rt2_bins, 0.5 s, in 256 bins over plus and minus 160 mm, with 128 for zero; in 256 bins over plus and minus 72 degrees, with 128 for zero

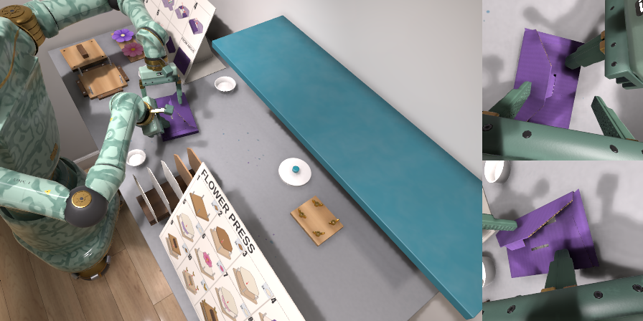R 526 74 42, 32 43 -84, 30 -89 -34, 0. L 516 137 77, 5 -34 -94, -95 -31 6, 97. Base. Camera 728 -615 870, 4 55 -83, 100 -1 5

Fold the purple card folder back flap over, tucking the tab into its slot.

0 127 128 128 128 128 128 255 121 127 112 129 124 129 31 128 128 128
